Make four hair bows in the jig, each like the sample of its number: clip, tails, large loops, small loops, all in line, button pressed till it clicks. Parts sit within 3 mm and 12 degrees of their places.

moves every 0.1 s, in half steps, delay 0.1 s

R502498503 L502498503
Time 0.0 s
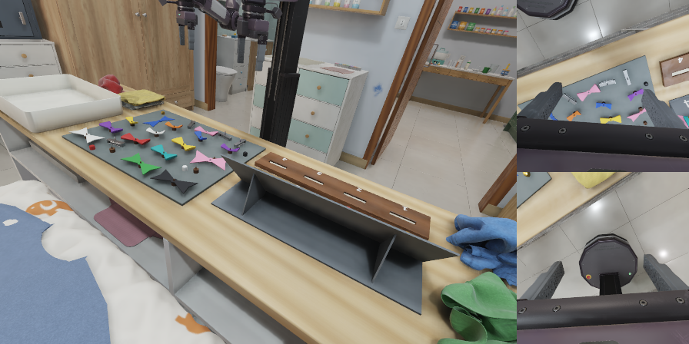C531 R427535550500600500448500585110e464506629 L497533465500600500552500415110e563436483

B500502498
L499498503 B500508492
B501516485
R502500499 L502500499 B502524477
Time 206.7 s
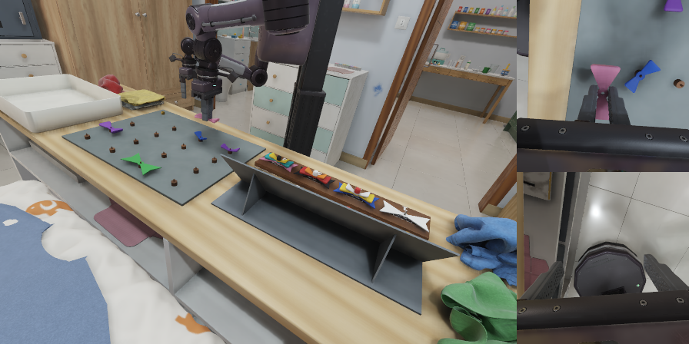C531 R426590560500600500523500597110e507563590 L466577453500600499461499408014e517491404

L566496413500504500500
L574498422500504500500
L581498430500504500500
L586498438498504501500
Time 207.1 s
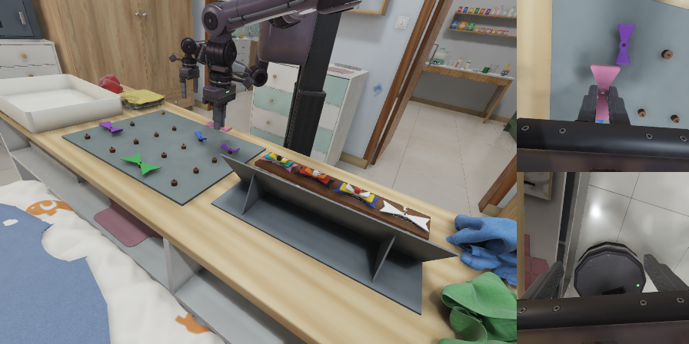C531 R426590560500600500523500597110e507563590 L480576434501600500458500409014e542478407

L591498442498504501500
L594496447500504500500e581456560
L595496449500504500500e571462564
L595498449e559466562
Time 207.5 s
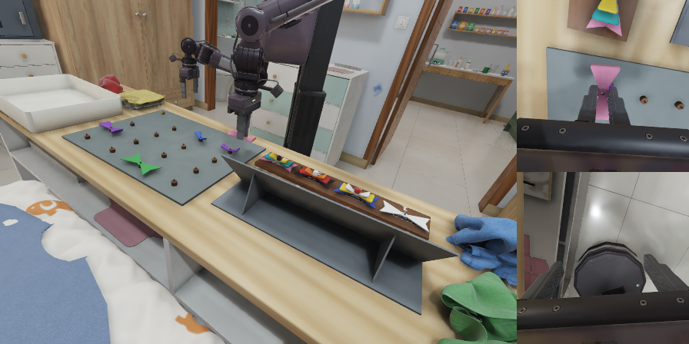C531 R426590560500600500523500597110e507563590 L500576421500600500455500411014e562466419

L595498452499504498500e545470556
L590498452499504498500e533474548
L585498455500504500500e512462537
L583498455e465426520
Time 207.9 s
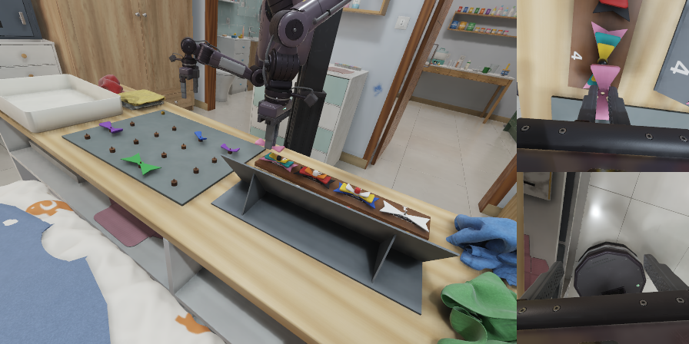C531 R426590560500600500523500597110e507563589 L520576409501600500453500412014e573459432

L580498454500504500500e438416504
L580498454e447442498
L587498450498504501500e466470498
L593498445498504501500
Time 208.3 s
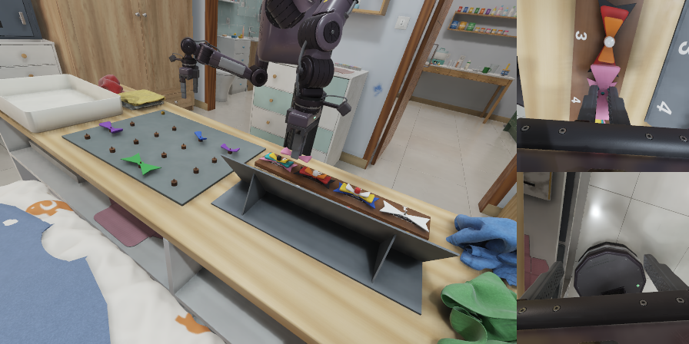C531 R426590560500600500523500597110e507563589 L537576399501600500450501413014e564445435

L595496444500504500500
L590498445499504498500
L589498443
L588498441498504501500
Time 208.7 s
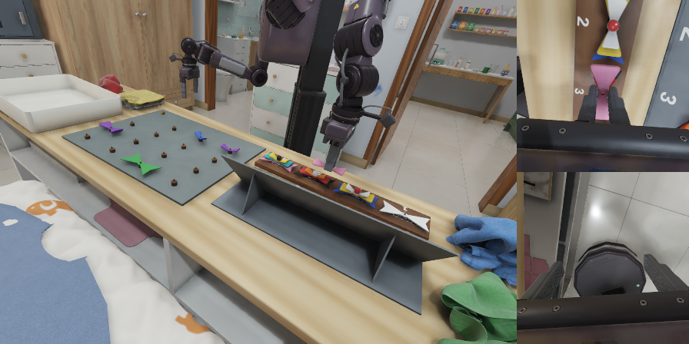C531 R426590560500600500523500597110e507563589 L558576386501600500448500415014e562445433

L591498442500504500500
L591500442500504500500
L588506441
L583512445499502498500
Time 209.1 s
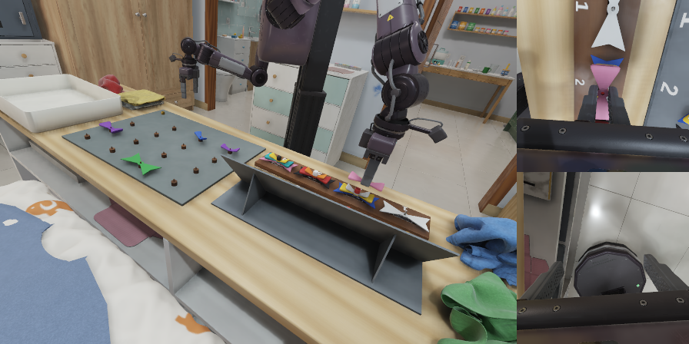C531 R426590560500600500523500597110e507563589 L575576375500600500446500416014e563452428

L574516448
L560514460
L540508474
L525502487
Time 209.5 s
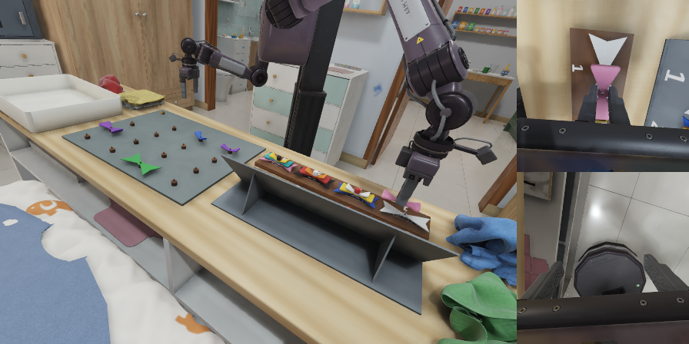C531 R426590560500600500523500597110e507563589 L592579363500600500444501417014e564464422

L510498496
hold
L501498502
hold
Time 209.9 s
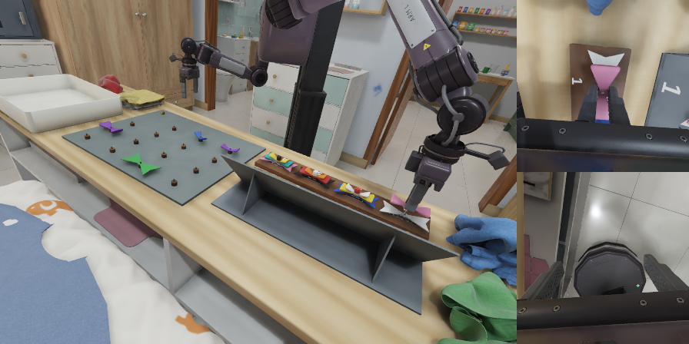C531 R426590560500600500523500597110e507563589 L596580360501600500444500417014e564467421

L501502502
L501508502
L501514502
L499514503498502501500
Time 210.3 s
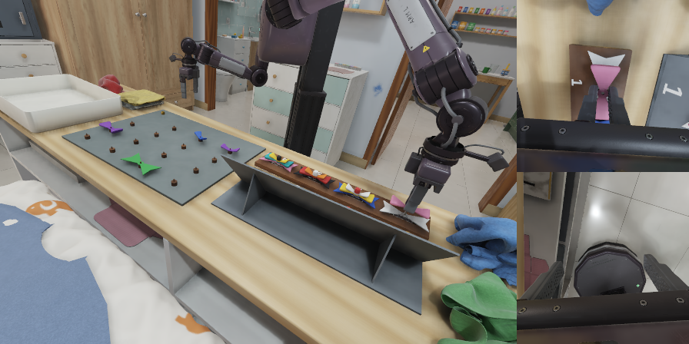C531 R426590560500600500523500597110e507563589 L597581360501600500444500417014e564468421

L501510502
L501510502500500500500
L501510502
L501510502
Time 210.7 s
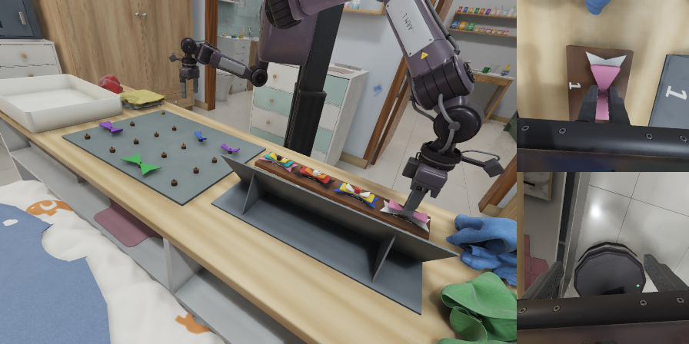C531 R426590560500600500523500597110e507563589 L597584360500600500444500417014e565470421

L501506502
L501502502
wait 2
L499498503500500500511
hold
